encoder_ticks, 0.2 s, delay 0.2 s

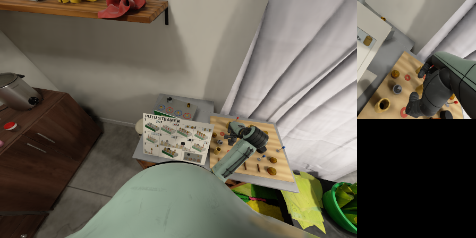R joints 54 13 119 23 -102 -27, 442 -322 946, 0 0 -100, 96 -27 0, 26, tips 22 25 129, 22 88 130, 8 52 90, -13 48 80. Torso joints 634. Base. Camera 104 27 1608, 60 -6 -80, -7 -100 2
2667,2201,3408,2314,887,1742,26,22,25,129,22,88,130,8,52,90,-13,48,80,634,0,0,2048

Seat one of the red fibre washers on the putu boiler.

2688,2223,3349,2322,913,1713,26,22,24,129,22,88,131,8,52,90,-13,48,80,634,0,0,2048
